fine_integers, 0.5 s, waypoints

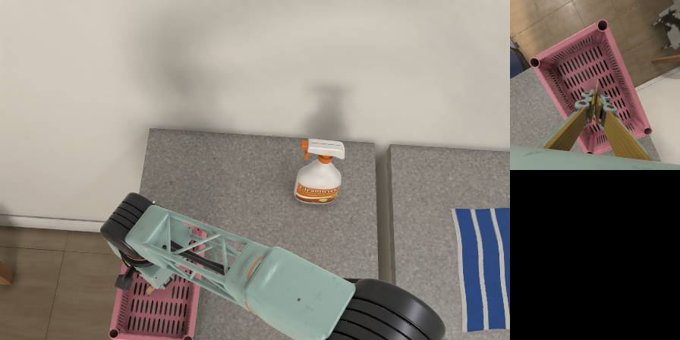R 502 857 949, 0 -1 -100, 57 82 -1, 2. Base. Camera 181 649 2221, 43 1 -90, 7 -100 2
50246,85737,94910,-9423,-29951,112,160,0,0,0

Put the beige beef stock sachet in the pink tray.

50244,85767,93729,-9420,-29939,27,5311,2,4,2
